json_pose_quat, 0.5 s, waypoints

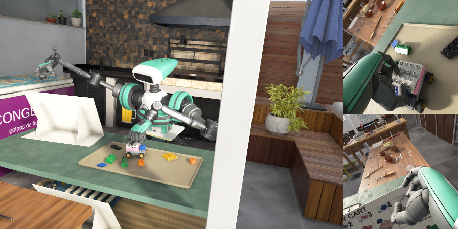R 580 -421 338, 20 80 -57, 97 -25 -1, 22, tips 16 21 106, 17 73 107, 6 44 74, -10 40 66, -22 39 59. L 511 196 65, 0 -1 -100, -96 26 -1, 15, tips 16 -26 106, 17 -68 108, 6 -45 63, -10 -43 56, -22 -42 51. Base. Camera 1514 989 568, -83 -49 -25, -52 85 7
{"right": {"position": [0.580, -0.421, 0.338], "rotation": [0.288, -0.702, -0.541, -0.364], "gripper": 0.022, "thumb": [0.016, 0.021, 0.106], "index": [0.017, 0.073, 0.107], "middle": [0.006, 0.044, 0.074], "ring": [-0.010, 0.040, 0.066], "little": [-0.022, 0.039, 0.059]}, "left": {"position": [0.511, 0.196, 0.065], "rotation": [0.000, -0.607, 0.795, -0.004], "gripper": 0.015, "thumb": [0.016, -0.026, 0.106], "index": [0.017, -0.068, 0.108], "middle": [0.006, -0.045, 0.063], "ring": [-0.010, -0.043, 0.056], "little": [-0.022, -0.042, 0.051]}, "base": [0.000, 0.000, 0.000]}

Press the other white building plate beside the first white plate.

{"right": {"gripper": 0.023, "little": [-0.021, 0.039, 0.059]}, "left": {"position": [0.510, 0.197, 0.064], "gripper": 0.000, "thumb": [0.016, -0.027, 0.106], "index": [0.017, -0.066, 0.108], "middle": [0.006, -0.045, 0.064], "little": [-0.021, -0.041, 0.052]}}
